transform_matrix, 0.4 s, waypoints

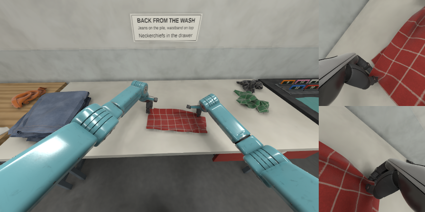R 649 -251 833, 1 -1 -100, 94 -34 1, 3, tips 16 41 121, 21 56 123, 5 61 124. L 665 70 846, -24 5 -97, -95 22 24, 0, tips 16 -46 122, 23 -53 126, 3 -45 123. Base. Head 0 42. Camera 155 0 1358, 74 0 -67, 0 -100 0
right matrix: 0.340 0.940 0.013 0.649 0.940 -0.340 -0.005 -0.251 0.000 0.014 -1.000 0.833; gripper: 0.003; thumb: 0.016 0.041 0.121; index: 0.021 0.056 0.123; middle: 0.005 0.061 0.124
left matrix: -0.221 -0.947 -0.235 0.665 -0.975 0.215 0.049 0.070 0.004 0.240 -0.971 0.846; gripper: 0.000; thumb: 0.016 -0.046 0.122; index: 0.023 -0.053 0.126; middle: 0.003 -0.045 0.123
base: 0.000 0.000 0.000
head: 0.000 0.736

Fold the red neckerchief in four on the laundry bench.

right matrix: 0.340 0.940 0.004 0.643 0.940 -0.340 -0.005 -0.249 -0.003 0.005 -1.000 0.828; gripper: 0.000; thumb: 0.018 0.059 0.113; index: 0.020 0.043 0.118; middle: 0.005 0.053 0.121
left matrix: -0.221 -0.946 -0.236 0.666 -0.975 0.216 0.049 0.070 0.004 0.241 -0.971 0.845; thumb: 0.019 -0.069 0.110; index: 0.019 -0.033 0.116; middle: 0.005 -0.041 0.120
head: 0.000 0.738
